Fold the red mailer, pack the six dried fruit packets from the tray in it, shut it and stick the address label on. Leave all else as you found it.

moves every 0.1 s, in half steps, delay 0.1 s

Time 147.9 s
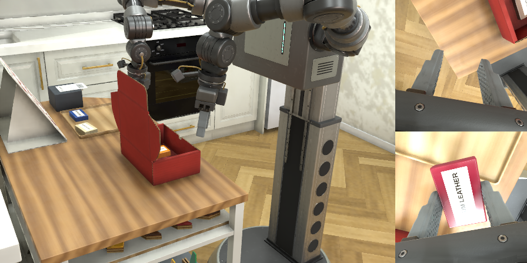C524 R444639620489599506546500589049e439542669 L502612511486599504517499598045e565522484

R534482429500460500500
R534482429498460499500e513480434
R534482427498460499500
R535482425500460500500
R539486420500460500500
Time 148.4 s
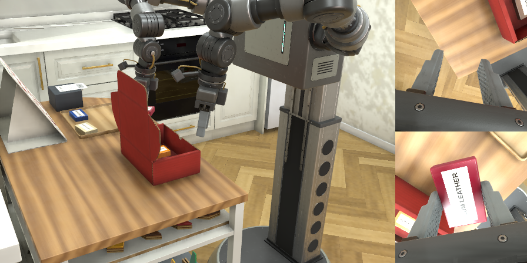C524 R453635602488599501513500599049e441538653 L502612511486599504517499598045e564522484

R541490413500460500500
R544496405500460500500
R546500400500460500500
R550502395498460499500e543500407
R551502393498462499500
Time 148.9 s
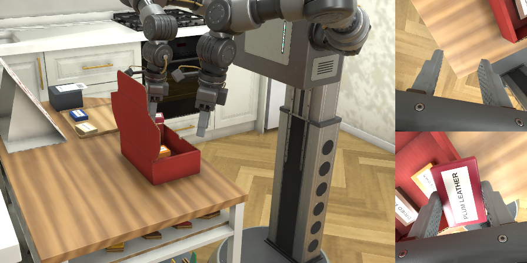C524 R463633580488599498479499598049e447537633 L502612511486599504517499598045e564522484

R550502395498462499500
R550506395498464499500
R551516399499472502500
R548524407499480502500
R531520441499488502500
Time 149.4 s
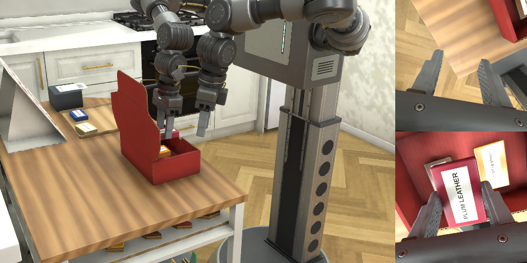C524 R476635554490599495452500588049e461539611 L502612511486599504517499598045e564522484

R512508477
R501500498498500499500
hold
hold
R499522502
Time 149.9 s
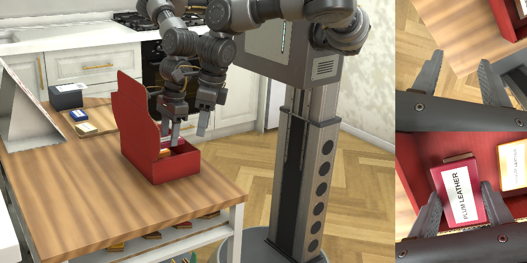C524 R478637549490599494449500586049e466542604 L502612511486599504517499598045e565522484

R500544500
R499554502
R497546501e503530492
R499540502e505520493
R501534503e505522493
